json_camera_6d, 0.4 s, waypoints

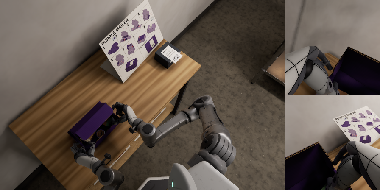R -161 100 1270, -88 14 45, -1 -96 27, 21, tips 15 24 122, 17 77 124, 7 47 80, -10 44 71. L -291 235 1205, -20 -57 80, 97 -3 23, 21, tips 15 -25 122, 17 -77 124, 7 -47 80, -11 -43 71. Base. Camera 1303, 2 -43 -90
{"right": {"position": [-0.161, 0.100, 1.270], "rotation": [-0.467, -0.234, -0.853, -0.011, -0.963, 0.270], "gripper": 0.021, "thumb": [0.015, 0.024, 0.122], "index": [0.017, 0.077, 0.124], "middle": [0.007, 0.047, 0.080], "ring": [-0.010, 0.044, 0.071]}, "left": {"position": [-0.291, 0.235, 1.205], "rotation": [0.108, -0.823, -0.557, 0.974, -0.026, 0.227], "gripper": 0.021, "thumb": [0.015, -0.025, 0.122], "index": [0.017, -0.077, 0.124], "middle": [0.007, -0.047, 0.080], "ring": [-0.011, -0.043, 0.071]}, "base": [0.000, 0.000, 0.000]}

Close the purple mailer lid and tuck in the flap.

{"right": {"position": [-0.119, 0.067, 1.256], "rotation": [-0.482, -0.213, -0.850, -0.052, -0.961, 0.271], "gripper": 0.021, "thumb": [0.015, 0.024, 0.122], "index": [0.016, 0.076, 0.124], "middle": [0.007, 0.047, 0.080], "ring": [-0.010, 0.044, 0.070]}, "left": {"position": [-0.286, 0.267, 1.165], "rotation": [0.137, -0.839, -0.526, 0.972, 0.010, 0.236], "gripper": 0.022, "thumb": [0.016, -0.024, 0.122], "index": [0.017, -0.076, 0.124], "middle": [0.007, -0.047, 0.079], "ring": [-0.011, -0.043, 0.071]}, "base": [0.000, 0.000, 0.000]}
